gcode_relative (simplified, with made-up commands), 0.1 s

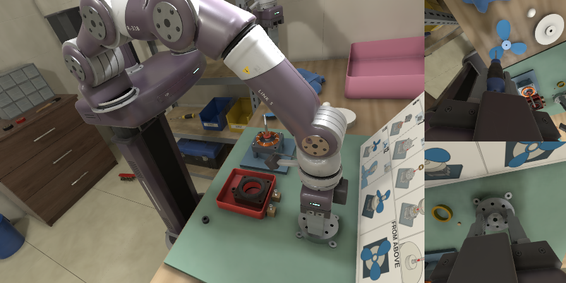R 559 -232 45, 1 0 -100, -1 -100 0, 44. L 352 242 257, 0 0 -100, 77 -63 0, 29. Base. Camera 584 -545 497, -49 66 -57, 87 43 -24

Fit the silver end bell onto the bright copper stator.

T1 G91 G1 X0.0 Y0.0 Z0.0 A0.0 B0.0 C0.0 S3.6
T2 G91 G1 X0.0 Y0.0 Z0.0 A0.0 B0.0 C0.0 S0.4
